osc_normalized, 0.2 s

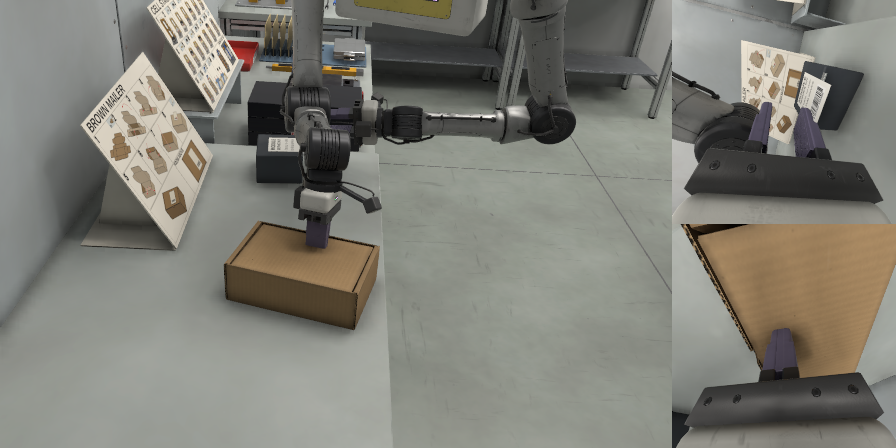R 501 -2 90, 21 2 -98, 97 8 21, 0. L 90 -136 139, 22 -97 -10, -4 9 -99, 30. Base. Camera 1438 373 762, -80 -29 -53, -37 93 5

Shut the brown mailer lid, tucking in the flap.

[0.000, 0.000, 0.000, 0.000, 0.000, 0.000, 1.00, -0.017, -0.020, 0.000, 0.000, 0.000, 0.000, 0.36, 0.000, 0.000, 0.000]
